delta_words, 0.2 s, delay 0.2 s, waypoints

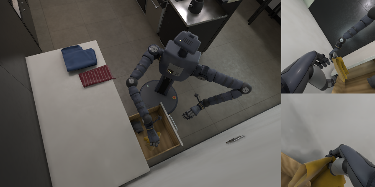R 270 1337 191, 17 91 -37, 38 -41 -83, 0, tips 12 52 119, 24 56 125, 3 60 127, -12 51 122, -28 53 109. L 523 1310 422, -69 61 -39, 48 79 39, 45, tips 15 -17 124, 21 -77 125, 4 -77 125, -13 -77 122, -27 -79 109. Base. Camera 2252, 10 90 42, 99 -11 0

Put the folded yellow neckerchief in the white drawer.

R left 8 away 4 tipaway 9 cw 1 tipleft 4t508526483i495477489m502484492r500500500l500501500 L right 0 tipaway 0 open 1t500500500i500500500m500501500r500501500l500501500 B500500500
